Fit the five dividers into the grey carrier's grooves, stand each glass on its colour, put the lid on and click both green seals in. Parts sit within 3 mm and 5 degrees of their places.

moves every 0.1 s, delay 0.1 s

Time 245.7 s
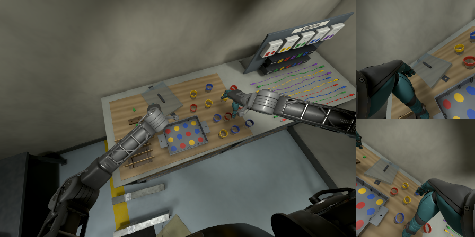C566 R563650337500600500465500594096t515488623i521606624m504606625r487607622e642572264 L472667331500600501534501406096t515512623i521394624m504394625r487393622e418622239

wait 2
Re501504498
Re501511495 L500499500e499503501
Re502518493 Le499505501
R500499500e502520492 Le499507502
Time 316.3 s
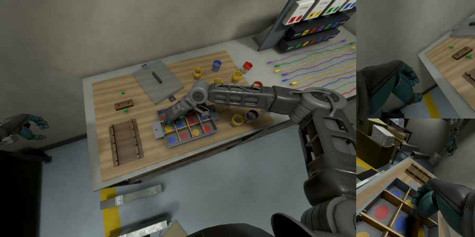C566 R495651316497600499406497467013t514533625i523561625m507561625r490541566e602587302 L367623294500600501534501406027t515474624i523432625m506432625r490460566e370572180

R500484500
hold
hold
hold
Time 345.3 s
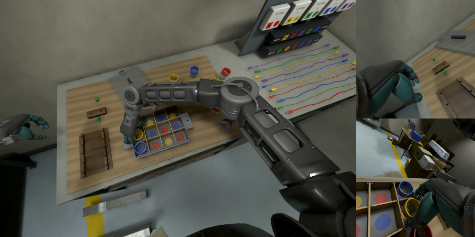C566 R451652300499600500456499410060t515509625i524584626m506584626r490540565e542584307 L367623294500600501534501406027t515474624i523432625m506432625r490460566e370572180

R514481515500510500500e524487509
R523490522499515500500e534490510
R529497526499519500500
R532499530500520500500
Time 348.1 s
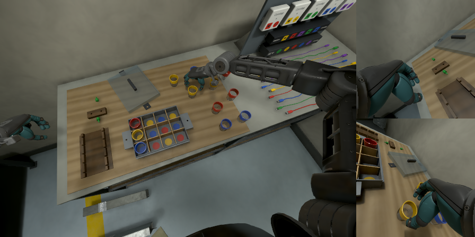C566 R520649367500600500410500544061t515509625i524585626m506585626r490540566e606569303 L367623294500600501534501406027t515474624i523432625m506432625r490460566e370572180

hold
R499508500
R498516501t500504500i499498500m500497500
R498521500i500496500m500495500
R498518500t500504500i500496500m500495500
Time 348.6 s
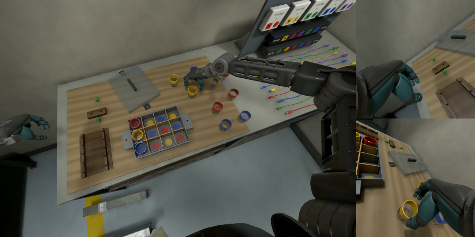C566 R520652367500600500410500544060t515509625i524584626m506584626r490540566e605571304 L367623294500600501534501406027t515474624i523432625m506432625r490460566e370572180

R499511500t500504500i500495500m500495500
Ri500495500m500494500
Rt500504500i500495500m500494500
Rt500504500i500494500m500499500
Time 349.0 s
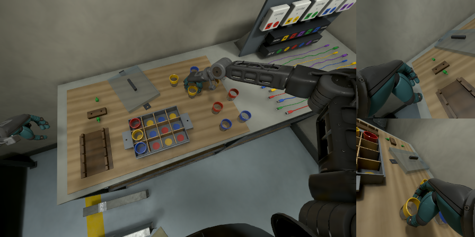C566 R520657367500600500410500544049t515514625i524578626m506577626r490540566e604573304 L367623294500600501534501406027t515474624i523432625m506432625r490460566e370572180

Rt500499500i500494500
Rt500504499i500498499m500497499
Rt501511498i499496499m500494498r500501498
Rt501517498i499494499m500492498r500500497
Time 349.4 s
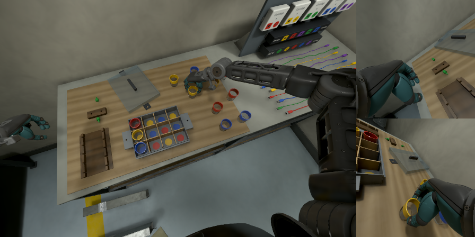C566 R519657367500600500410500544047t515514625i524575625m506575625r490540566e604573304 L367623294500600501534501406027t515474624i523432625m506432625r490460566e370572180

Rr500500497
R500493500t501516498i499492499m500492498r500500497
R500482500t501515498r500500497
R499467500r500500497
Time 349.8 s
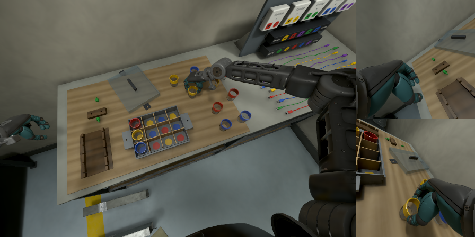C566 R520656367500600500410500544045t515515624i524575626m506575625r490540562e604573304 L367623294500600501534501406027t515474624i523432625m506432625r490460566e370572180

R498455500e508480497
R490453493r500501497e504477498
R478462483e498479501
R466478473e491483504
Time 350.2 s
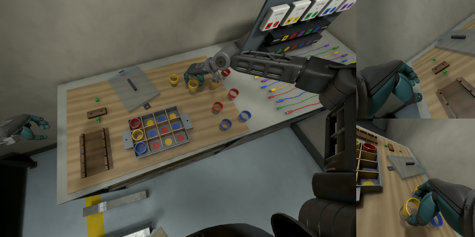C566 R518640367500600501410499544045t515515624i524575626m507575625r490541559e607565303 L367623294500600501534501406027t515474624i523432625m506432625r490460566e370572180

R458490468r500501499
R456498466
R455500465
R455500465t500515498r500501499
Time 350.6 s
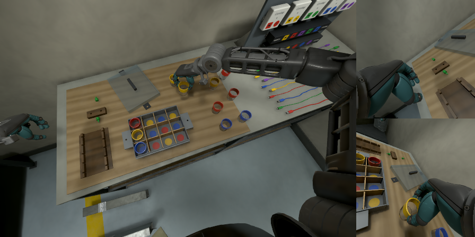C566 R503634355500600501410500544045t515515624i524575626m507575625r490542557e602560305 L367623294500600501534501406027t515474624i523432625m506432625r490460566e370572180

R455499466e471492510
R455499466e468494510
R456500465e467495509
R456501465e466498508
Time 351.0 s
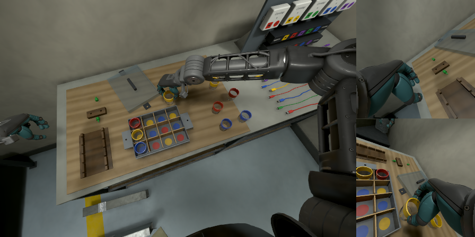C566 R483634339500600501410500544045t515515625i524575626m507575625r490543556e587557310 L367623294500600501534501406027t515474624i523432625m506432625r490460566e370572180

R456500465e463500507
R458501468e465500505
R464504472
R474510480
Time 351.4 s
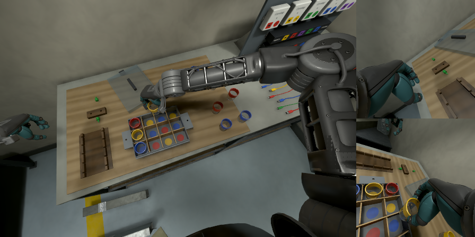C566 R467634326500600501410500544045t515515625i524575626m507575625r490543556e573556312 L367622294500600501534501406027t515474624i523432625m506432625r490460566e370572180

R485515488
R494516495
R499509499
hold
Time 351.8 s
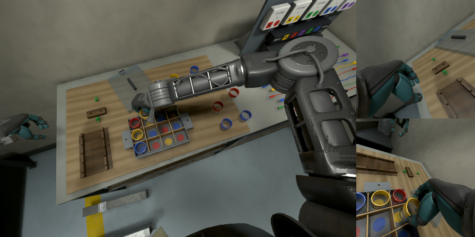C566 R461639321500600501410500544045t515515625i524575626m507575625r490543556e568560313 L367622294500600501534501406027t515474624i523432625m506432625r490460566e370572180

hold
hold
hold
R498510500
R497521499500500501500
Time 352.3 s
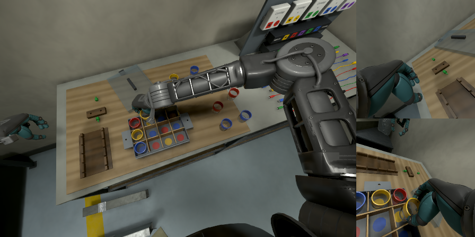C566 R461640321500600501410500544045t515515625i524575626m507575625r490543556e568560313 L367622294500600501534501406027t515474624i523432625m506432625r490460566e370572180

R497529498e494517501
R499529499e494515500
R500524501501500500500
R501519501t501511499i500494499m500494499
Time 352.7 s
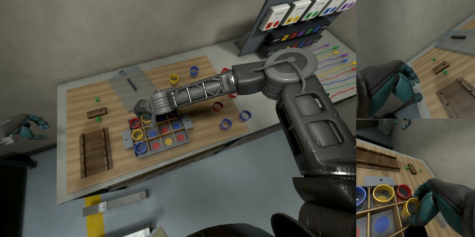C566 R460652321499600501410499544045t515515625i524575626m507575625r490543556e566567313 L367623294500600501534501406027t515474624i523432625m506432625r490460566e370572180

R500509500t500504500i500498500m500498500
Rt500499500i500501500m500501500
Rt500497500i500504500m500503500
R500500500t500496500i500505500m500505500
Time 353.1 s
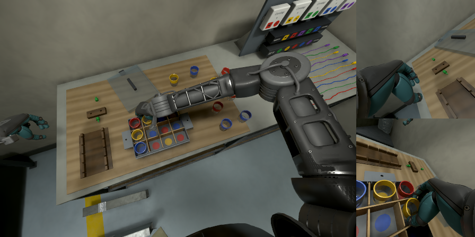C566 R460655321499600501410499544049t515513625i524577626m507577626r490543556e565569313 L367622294500600501534501406027t515474624i523432625m506432625r490460566e370572180

Rt500495500i499507500m500507500r500498504
Rt500498500i499504500m500505500r500499505
Ri500502500r500499505
R500493500t500499500i500502500m500502500r500499506
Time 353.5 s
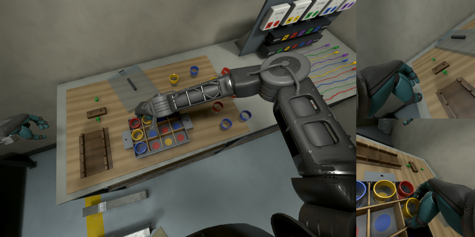C566 R460655321499600501410499544058t515510625i523583626m507583626r490542560e565569313 L367622294500600501534501406027t515474624i523432625m506432625r490460566e370572180

R501481501r500499505
R503474506500503500500
R507479514500509500500
R510489520499515500500r500500501e506495500
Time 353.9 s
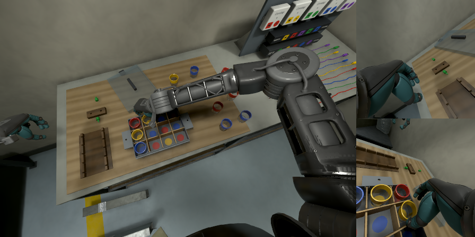C566 R461647324499600501412499548061t515509625i523584626m507584626r490541565e568565313 L367622294500600501534501406027t515474624i523432625m506432625r490460566e370572180

R513495526500519500500e506499500
R514498529500520500500e504501500
R515501530500521500500e504502500
R515500530500521500500
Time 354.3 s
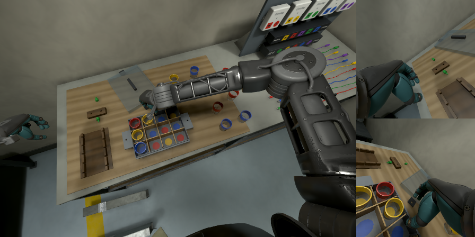C566 R467646334499600501428499570061t515509625i523584626m507584626r490541566e570565313 L367623294500600501534501406027t515474624i523432625m506432625r490460566e370572180

R515500530500521500500
R515500530500520500500
R516501530500520500500
R515500530500521500500
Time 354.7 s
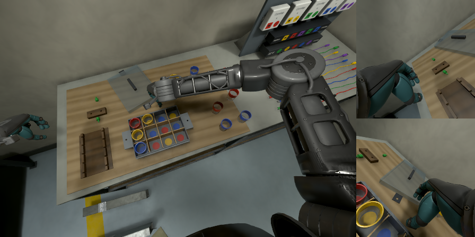C566 R473646347500600501451499587061t515509625i523584626m507584626r490541566e570567313 L367623294500600501534501406027t515474624i523432625m506432625r490460566e370572180

R515500529500521500500e494499501
R514499529500521500500e493498499
R515500530500520500500
R515500530500520500500
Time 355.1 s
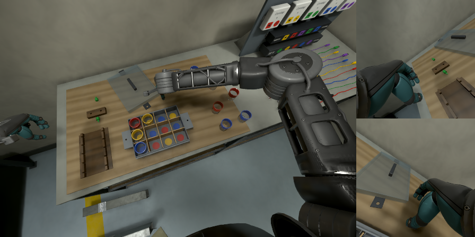C566 R478646357500600501475499597061t515509625i523584626m507584626r490541566e569567313 L367623294500600501534501406027t515474624i523432625m506432625r490460566e370572180

R515501530500521500500
R515500529500521500500
R515500530500521500500
R514499530500520500500
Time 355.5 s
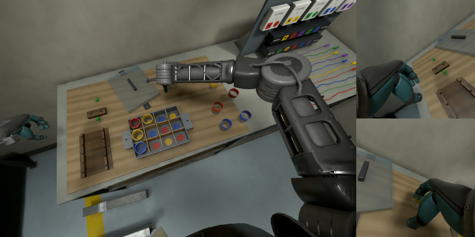C566 R484646369500600500503500600061t515509625i523584626m507584626r490541566e565569313 L367623294500600501534501406027t515474624i523432625m506432625r490460566e370572180

R514500529500520500500
R514500528500520500500e478504499
R514500528500520500500
R512501524500517500500
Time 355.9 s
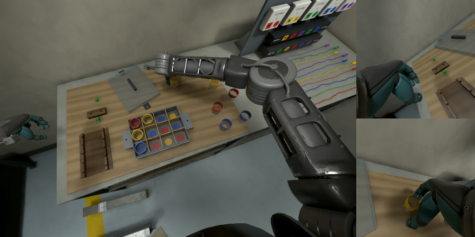C566 R489646381500600500531500595061t515509625i523584626m507584626r490541566e559572312 L367623294500600501534501406027t515474624i523432625m506432625r490460566e370572180

R508507516500511499500
R504509507500505499500
R502506502
hold
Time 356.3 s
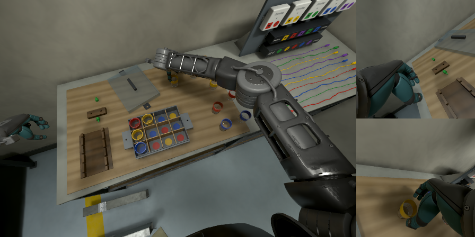C566 R492649386500600500544500590061t515509625i523584626m507584626r490541566e552575311 L367623294500600501534501406027t515474624i523432625m506432625r490460566e370572180

hold
hold
hold
R500508504t500502500m500498500
R501515507t500506500i500497500m500496500r500500498
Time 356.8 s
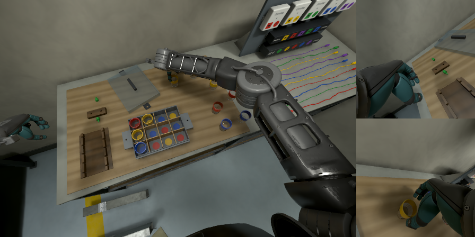C566 R493649387500600500544500590061t515509625i523584626m507584626r490541566e552575311 L367623294500600501534501406027t515474624i523432625m506432625r490460566e370572180

R501520505t500504500i500496500m500495500r500499500
R500518503t500504500i500496500m500495500r500500501
R500512501t500503500i500496500m500494500r500500501
Rt500504500i500495500m500494500
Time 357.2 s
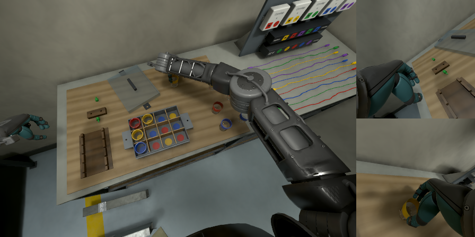C566 R493656389500600500544500590050t515514625i523580626m507577626r490540566e548580309 L367623294500600501534501406027t515474624i523432625m506432625r490460566e370572180

Rt500504500i500495500m500498500
Rt500499500i500494500m500500499
Rt500500499i500499499m500498499
Rt500507499i500497499m500495499r500500499
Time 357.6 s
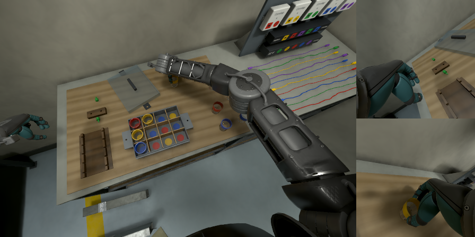C566 R493656389500600500543500590048t515513625i524575626m507576625r490540566e548580309 L367623294500600501534501406027t515474624i523432625m506432625r490460566e370572180

Rt501514498i500496499m500493499r500500497
Rt501517498i499493499m499493498
Rr500500497
R500493500m500492498r500500497
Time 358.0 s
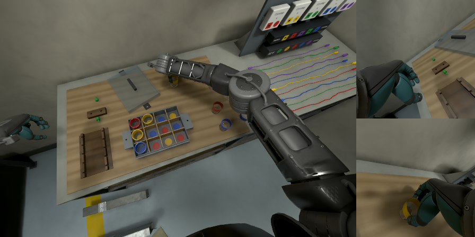C566 R493656388500600500543500590045t515515624i523575625m506575625r490540563e548580309 L367623294500600501534501406027t515474624i523432625m506432625r490460566e370572180

R500481500r500500497
R500464500r500500497e511479505
R500451497e515471506
R499452485i500493499r500501497e520470506
